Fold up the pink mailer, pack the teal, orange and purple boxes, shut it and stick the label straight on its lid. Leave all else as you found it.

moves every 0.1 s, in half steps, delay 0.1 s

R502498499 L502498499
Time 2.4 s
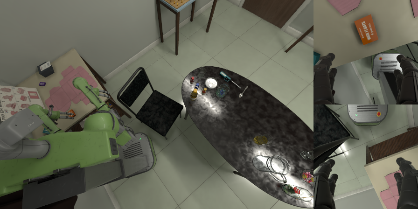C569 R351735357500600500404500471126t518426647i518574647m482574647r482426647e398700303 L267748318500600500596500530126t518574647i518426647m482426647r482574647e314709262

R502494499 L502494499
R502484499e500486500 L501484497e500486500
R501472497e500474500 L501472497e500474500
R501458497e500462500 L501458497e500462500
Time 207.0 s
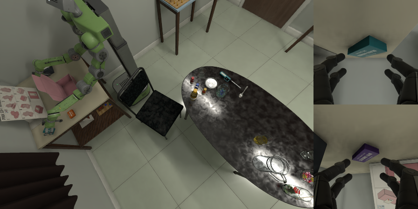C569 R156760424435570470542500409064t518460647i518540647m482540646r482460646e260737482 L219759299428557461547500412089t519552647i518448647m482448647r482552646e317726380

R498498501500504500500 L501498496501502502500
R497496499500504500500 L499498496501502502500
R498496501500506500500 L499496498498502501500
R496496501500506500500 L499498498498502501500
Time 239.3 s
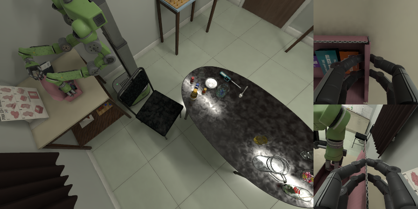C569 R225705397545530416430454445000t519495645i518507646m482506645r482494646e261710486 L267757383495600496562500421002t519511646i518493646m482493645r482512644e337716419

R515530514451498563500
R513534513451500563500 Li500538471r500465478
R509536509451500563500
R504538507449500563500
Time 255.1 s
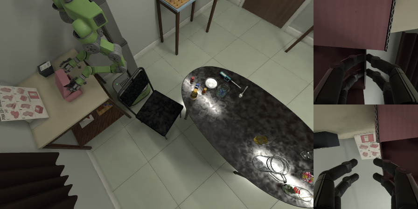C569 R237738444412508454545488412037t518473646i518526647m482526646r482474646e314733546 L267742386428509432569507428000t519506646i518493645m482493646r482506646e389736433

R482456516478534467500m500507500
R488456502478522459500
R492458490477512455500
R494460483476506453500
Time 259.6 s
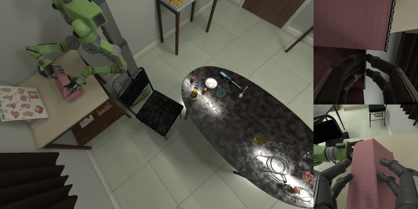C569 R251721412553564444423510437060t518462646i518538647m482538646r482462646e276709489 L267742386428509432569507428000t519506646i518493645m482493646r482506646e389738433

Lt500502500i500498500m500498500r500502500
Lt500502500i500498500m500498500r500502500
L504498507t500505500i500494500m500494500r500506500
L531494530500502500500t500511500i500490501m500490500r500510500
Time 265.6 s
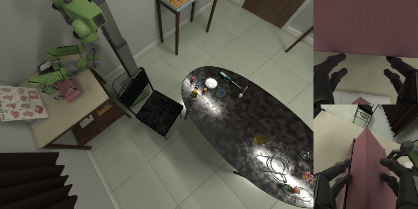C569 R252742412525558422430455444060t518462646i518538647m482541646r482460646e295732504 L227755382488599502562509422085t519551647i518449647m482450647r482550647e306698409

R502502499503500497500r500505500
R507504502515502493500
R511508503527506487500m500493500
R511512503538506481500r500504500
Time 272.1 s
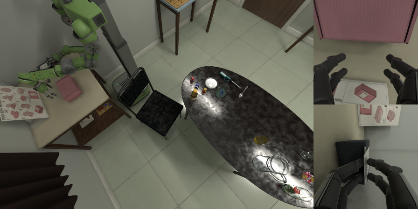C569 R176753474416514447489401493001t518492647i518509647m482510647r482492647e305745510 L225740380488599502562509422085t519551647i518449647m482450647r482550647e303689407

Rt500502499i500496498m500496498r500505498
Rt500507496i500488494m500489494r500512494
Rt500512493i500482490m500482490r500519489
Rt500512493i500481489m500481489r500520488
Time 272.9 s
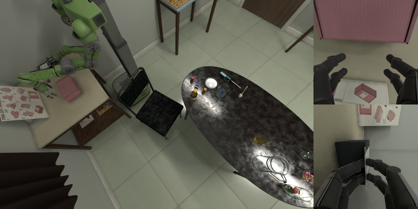C569 R175753474416514447488401493000t518495646i518506646m482507646r482495646e305745510 L225740380488599502562509422085t519551647i518449647m482450647r482550647e303689408

R503426501
R504404501m500490495r500524488
R507392502m500497499r500531483
R506418500
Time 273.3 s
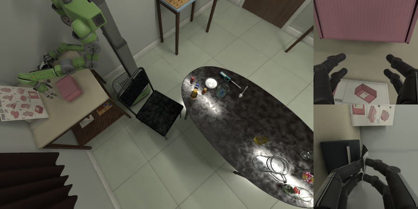C569 R175741474416514447488401493000t518495646i518506646m482500643r482490648e305744510 L224740380488599502562509422085t519551647i518449647m482450647r482550647e304689408

R500438500i500483491m500493497r500526484
R497462499m500488495r500522487
R500480500m500486494
hold
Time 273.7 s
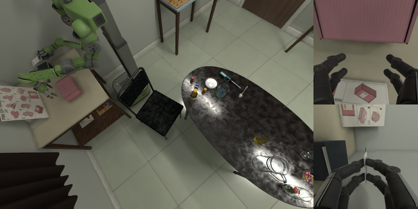C569 R176728474416514447488401493000t518495646i518506646m482506645r482495647e302742510 L225740380488599502562509422085t519551647i518449647m482450647r482550647e303689407

hold
hold
hold
hold
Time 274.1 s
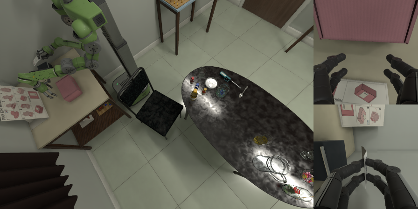C569 R176727474416514447489401493000t518495646i518506646m482506645r482495647e302742510 L225740380488599502562509422085t519551647i518449647m482450647r482550647e303689408

hold
R503498497
R504498499
hold
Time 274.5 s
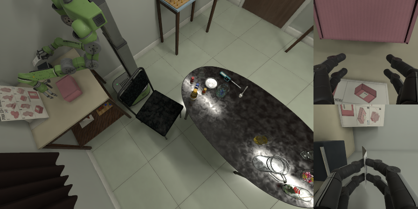C569 R176727474416514447488401493000t518495646i518506646m482506645r482495647e302742510 L225740380488599502562509422085t519551647i518449647m482450647r482550647e303689407

hold
R533490468506498492500 L516492484499508504500t500503500i500497500m500497500r500503500
R564480439510494486500 L528486470501516508500t500508500i500491500m500491500r500509500
R582474424513494483500 L537482460501520510500t500513500i500486500m500486500r500514500
R582474424513494483500 L537482460502520512500t500516500i500483500m500483500r500517500
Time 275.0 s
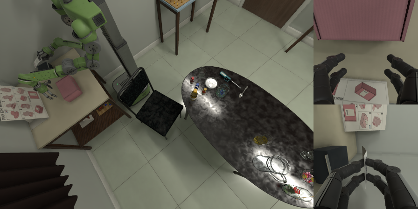C569 R181726468418520446484402489000t518495646i518506646m482506645r482495647e305741510 L227739377485599502557510419091t519554647i518446647m482447647r482553647e306690406

R580476423515494482500 L536484463501520510500t500517499i500484499m500484499r500516499
R576478426513492481500 L537486465501520510500t500510499
R576478426513492481500 L539490470504516507500t500504500
R579480427511494484500m500487495r500521487 L545496477506510506500i500499500r500501500
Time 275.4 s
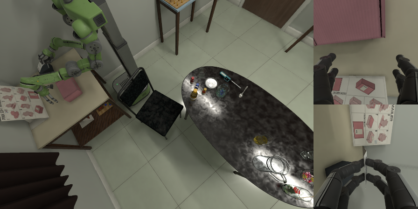C569 R196722453423533446474406479000t518495646i518506646m482506645r482495647e308737512 L233736370479598505545515412126t519572646i518428647m482429647r482572647e313693403

R580486425510494486500 L550502485508502504500
R580494425507494489500 L551508496509496501500
R582504424 L550514504511492496500
R583514426 L547518509511488494500
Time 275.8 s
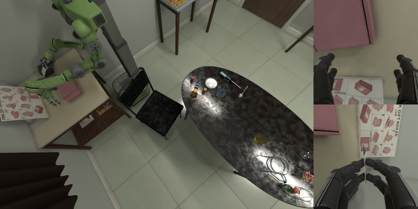C569 R215719436430547446464411470000t518495646i518506646m482506645r482495647e306734512 L243736366475596512541521411126t519574647i518426646m482426646r482574646e320696401

R582518428498498501500 L548520511511486494500
R580520429496498501500 L547520514513486494500
R580522429496498501500 L546520512513486494500
R577526434496498501500 L546520512513486494500
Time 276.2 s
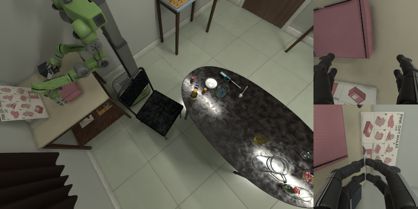C569 R231722421430546446464411471000t518495646i518506646m482506645r482495647e305735513 L253740368477596517549527417126t519574647i518426646m482426646r482574646e327698403

R568538450 L539516510509488495500
R554552467498498501500e500502500 L530512509508490497500e516514505
R537560490e501500508 L517506507e509514501
R523562507 L506502504502498499500
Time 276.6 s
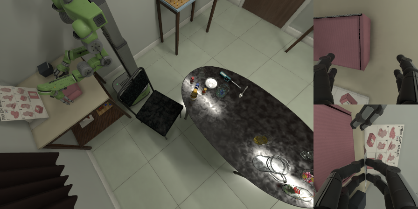C569 R245730409430545445465411472000t518495646i518506646m482506645r482495647e304736512 L261744370478595522558531424126t519574647i518426646m482426646r482574646e332700405

R516556516
R514550516503498495500m500488495r500522486 L496500508
R510540511512500485500e501508496 L477506533e498498501
R506530506520500477500 L458512558
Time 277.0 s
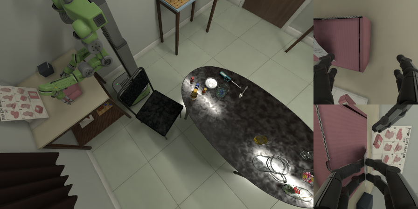C569 R249742411431546444464411471000t518495646i518506646m482506645r482495647e305737518 L262744371478595523558531425126t519574647i518426646m482426646r482574646e333700405

R503516501519500475500 L454514564
R500506500516500480500 L463510553
R501502502511500488500 L479504532
L494500513
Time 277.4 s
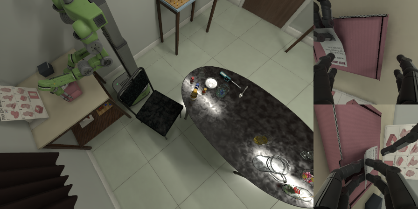C569 R250748412439563451451422461000t518495646i518506646m482506645r482495646e304737512 L253747382479595522558531425126t519574647i518426646m482426646r482574646e330701409

hold
hold
hold
hold
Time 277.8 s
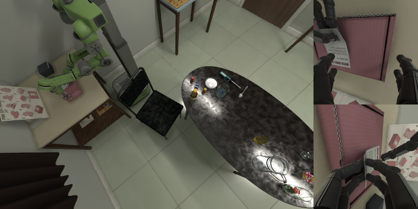C569 R250748412440565453450424459000t518495646i518506646m482506645r482495646e304736511 L252747383478595523558531425126t519574647i518426646m482426646r482574646e330702410

hold
R501500504 L501498502
hold
hold
hold
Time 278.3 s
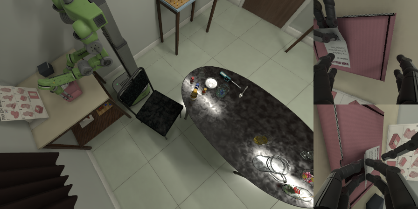C569 R250748412440565453450424459000t518495646i518506646m482506645r482495646e304737511 L252747383478595523558531425126t519574647i518426646m482426646r482574646e330701410

Rt500519489i500473483m500477488r500532477e502488506 L501518502
Rt500528482i500462472m500466478r500541465 L501536502
Rt500528481i500462471m500465477r500542463 L501546502
L500546500
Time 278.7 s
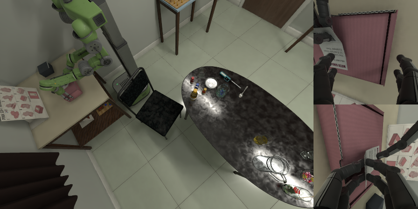C569 R250748412440565453450424459000t518496645i518506645m482506645r482496646e304735512 L252752383479595523558531425126t519574647i518426646m482426646r482574646e330703410

Ri500462471 L500538500
Rt500521487i500469480m500472484r500534475 L503528501
Rt500508497i500489495m500490496r500513494 L503522503499500498500i500504502
R502496499t500499500i500501500m500500501r500499500 Li500507503
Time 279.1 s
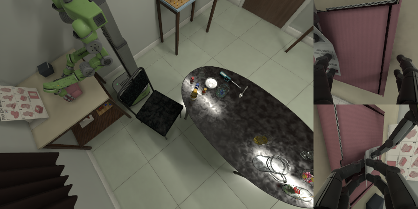C569 R250748412440565453450424459000t518495645i518505645m482506645r482496646e304735512 L252757383477594524558533425126t519574647i518420644m482422645r482574646e330706410

Rt500499500i500501500m500501500r500499500 Li500509504m500505503
R500496500t500499499i500502499m500502499r500499499 L502514506i500510505m500506503
R501496502t500499499i500502500m500503499r500499499 Li500511505m500507504
Rt500495499i500506500m500506500r500494499 Li500512505m500508504
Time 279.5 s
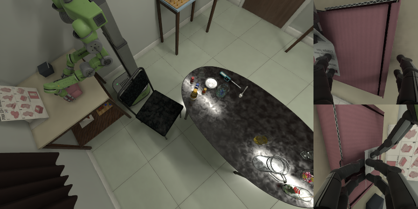C569 R250748412440565453450424459000t518493646i518507646m482507645r482493647e304735511 L252758383476594525557534425126t519574647i518420644m482422645r482574646e330706409

Rt500492500i500507501m500507501r500490499 Li500513506m500509504
Rt500491500i500507501r500490499 Li500514506m500510504
Rt501493500m500504501r500493499 Li500515506
Rr500494500 Li500516506m500511504
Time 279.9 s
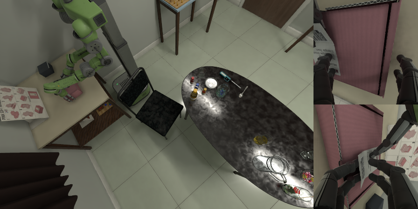C569 R250747412440565452450424460015t518483646i518514646m482514646r482485646e304735511 L251758383476594525557535425126t519574647i518421645m482423646r482574646e330706409

Ri500499499m500500501r500496500
Rt500508498i500490497m500491497r500507498 Li500517505m500511503
R504498505t500516494i500479491m500480491r500518493 Li500517505m500511503
R504498505500498500500t500522491i500473486m500473485r500527487 Li500517505m500511503
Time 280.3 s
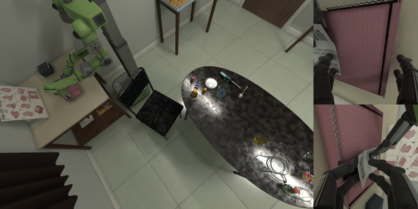C569 R250747412440565453450424460010t519484646i518510645m482511645r482487645e304735511 L251757383476594526556535425126t519574647i518423645m482424646r482574646e330706410

R502496506500484500500t500512495i500485492m500485492r500518492 Li500518506m500511504
R503496508500470500500t499506498i500494498m500492497r500510496
R505496509500462500500t499502500i500498501m500497500r500505499 Li500519506m500511504
R507496508500460500500t499500500i500501501m500500501r500502500
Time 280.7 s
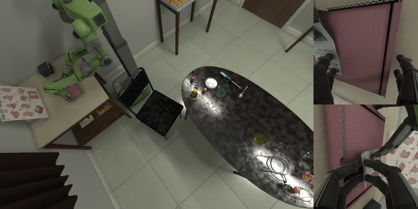C569 R250748412447565445456424453000t518490645i518503643m482504642r482492643e305735514 L251757383476594526556535425126t519574647i518423645m482425646r482574646e330706410

R508498510502460499500t500499500i500502501m500502502r500500501 Li500520507m500511504
R508496510501462502500t500499500r500499501
R512498511500474500500i500499500m500500499r500501500 Li500520507
R517496513t500501499i500499500r500502499 Li500521507
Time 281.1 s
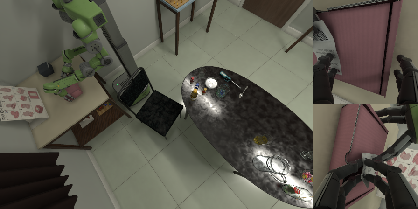C569 R251747413462565434470424443000t518489646i518505644m482506644r482489645e307735518 L251757383476593526556535425126t519574647i518424646m482426646r482574646e330706409

R518496517500496500500t500500499i500501500m500500499r500501499
R519496519t500499500i500502500m500502500r500498499 Li500521506m500511504
R519496519t500498500i500503500m500503500r500497499
R525494523502500499500t500495500i500508501m500507501r500493499 Li500521506
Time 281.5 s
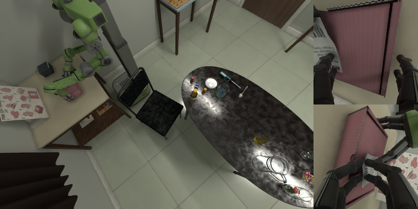C569 R254747415464564432471423442002t518487646i518506644m482506643r482490645e309734521 L251757383476593526556535425126t519574647i518425646m482426646r482574646e330706409

R531490530t501494500i500510501m500509502r500491499
R532488532i500510502m500509503r500489501 Li500521506
R522492522i500507502m500507503r500490501
Rt500499501r500497502 Lm500511504
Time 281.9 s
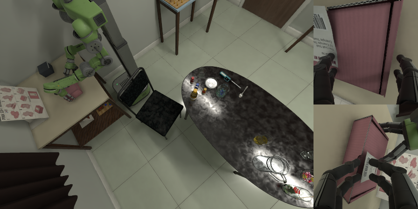C569 R260745420464565432471424442018t519482646i518515645m482516645r482480645e311733527 L251757384476594526556535425126t519574647i518426647m482426647r482574646e330706410

Ri500503501r500502501
R499500498m500501500
Rm500501500
hold
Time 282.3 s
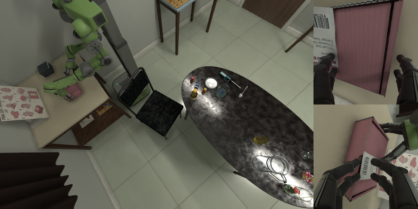C569 R260745421464565433471424442022t519481647i518519647m482518646r482480647e311732528 L251757384476594526556535425126t519574647i518426647m482426647r482574646e330706410

hold
L507496502
L508472506
L511456507494500494500
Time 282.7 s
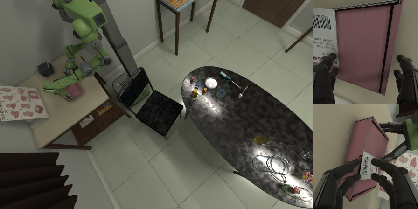C569 R260745421464565433471424442022t519481647i518519647m482519646r482481647e311732528 L252756384477594525557534425125t519574647i518432649m482431649r482574646e330706410

L511450509i500509502m500498499
L509462508i500490497m500492497
Li500483495m500491497
Li500483495
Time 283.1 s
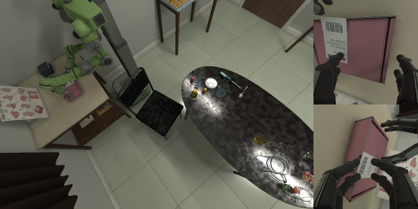C569 R260745421464565433471424442022t519481647i518519647m482519646r482481647e311732528 L253748385478595523558531425117t519574647i518440651m482431648r482574646e331702411

hold
hold
Lm500499499
R496486520508504497500t500495500i500505500m500506500r500495500
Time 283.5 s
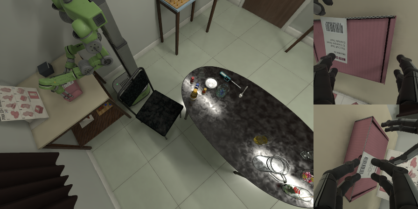C569 R260745420465565433471424442022t519481647i518519647m482519646r482481647e311732528 L253748385479595523558531425126t519574647i518427647m482427647r482574646e331701411

R487464555520510496500t500489500i500511500m500511500r500490500
R465448573528508497500t500484500i500516500m500516500r500485500
R440448566530494501500t500483500i500518500m500518500r500482500
R418458544525478506500e480488427
